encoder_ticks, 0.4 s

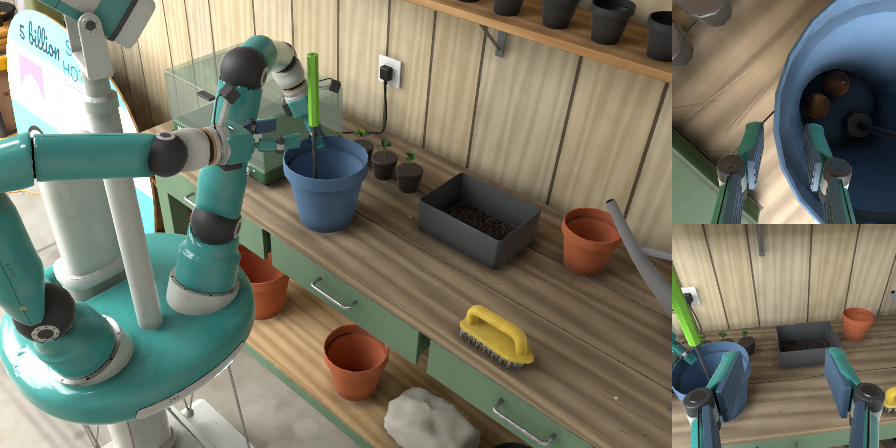R joints -62 7 111 79 18 88, 244 241 1330, 10 98 -18, 99 -10 0, 64. L joints 122 -9 107 35 66 87, -15 581 1075, 29 23 -93, 67 -74 2, 32. Torso joints 537. Camera 1077 -462 1938, -56 57 -60, 71 70 0
1338,2130,3312,2950,2255,3049,64,3434,1945,3262,2451,2800,3043,32,537

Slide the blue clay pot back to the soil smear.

1338,2129,3312,2949,2255,3050,64,3446,1936,3211,2440,2858,3070,32,537
